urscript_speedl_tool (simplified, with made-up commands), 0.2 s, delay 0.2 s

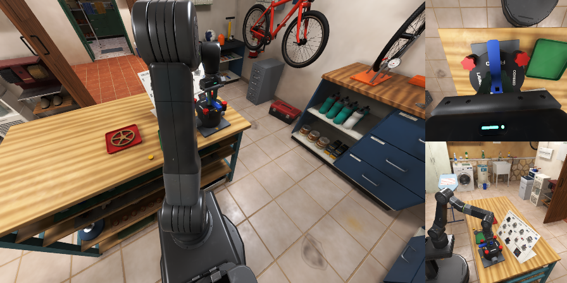R -2 411 657, 0 100 0, -82 0 -57, 21. Base. Camera 586, 0 74 67, 100 0 0

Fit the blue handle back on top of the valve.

speedl(in_tool([0.001, -0.001, 0.023, 0.00, 0.00, 0.00]), a=5)
rq_move(255)
set_base([0.000, 0.000, 0.00])
